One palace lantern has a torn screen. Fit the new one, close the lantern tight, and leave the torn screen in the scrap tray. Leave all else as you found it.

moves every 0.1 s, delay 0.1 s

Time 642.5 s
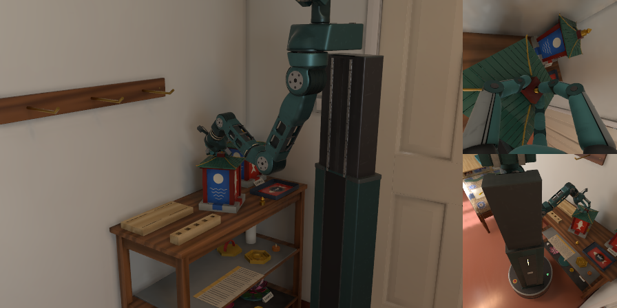C515 R486631756520561577592462506023t500474652i506504645m478513652e531618669

R500502500500500500500t500514494i498499498m519492491
Rt500515494i495498497m520492491
Rm520492490
Rt500511496i496498498m516494494
Rt500504499i499499499m506498498
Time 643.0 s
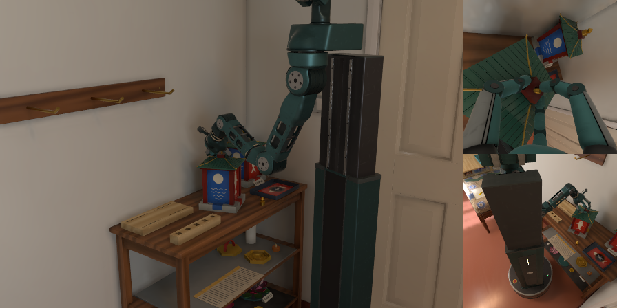C515 R486632756520561577593463506024t500473653i508504646m478513652e531618668

Rt500499500i501500500m499500500
Rt500499500i501501500m499501500
Rt500498500i502501500m499501500
Rt500498499i502501500m498501499
Rt500495500i507504502m496502500
Ri513507504m495503500
Rt500498500i514508505
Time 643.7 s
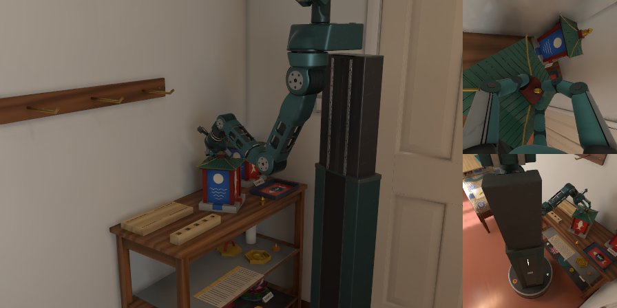C515 R486632756520561577593463506033t500468653i512507647m475515652e531618669

Rt500501500i511507504m496502501
Ri507504503
Rm497502501
Ri503501501
